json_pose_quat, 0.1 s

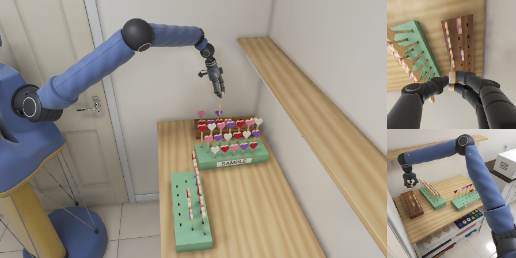R 758 -815 315, 12 -28 -95, 94 33 2, 7, tips 0 -15 176, 15 15 178, -15 14 178. Base. Camera -531 -1324 1119, 70 37 -61, 47 -88 0
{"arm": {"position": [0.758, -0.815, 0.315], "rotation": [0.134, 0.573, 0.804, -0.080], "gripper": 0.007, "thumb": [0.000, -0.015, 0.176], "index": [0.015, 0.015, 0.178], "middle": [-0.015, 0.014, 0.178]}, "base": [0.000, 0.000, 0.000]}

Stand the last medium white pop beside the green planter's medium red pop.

{"arm": {"position": [0.711, -0.792, 0.325], "rotation": [0.128, 0.620, 0.769, -0.085], "gripper": 0.000, "thumb": [0.000, -0.007, 0.173], "index": [0.015, 0.009, 0.176], "middle": [-0.015, 0.008, 0.176]}}
